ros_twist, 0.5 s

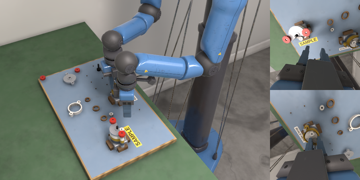R 383 -22 99, 0 0 -100, 98 -20 0, 16. L 417 157 135, 0 0 -100, -49 -87 0, 39. Base. Camera 779 864 1004, -35 -63 -70, -87 49 0

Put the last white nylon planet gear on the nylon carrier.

right_twist: {linear: {x: -0.001, y: -0.006, z: 0.092}, angular: {x: 0.00, y: 0.00, z: -0.02}}
right_gripper: {position: 0.022}
left_twist: {linear: {x: 0.010, y: -0.038, z: -0.009}, angular: {x: 0.00, y: 0.00, z: 0.08}}
left_gripper: {position: 0.027}
cmd_vel: {linear: {x: 0.000, y: 0.000}, angular: {z: 0.000}}
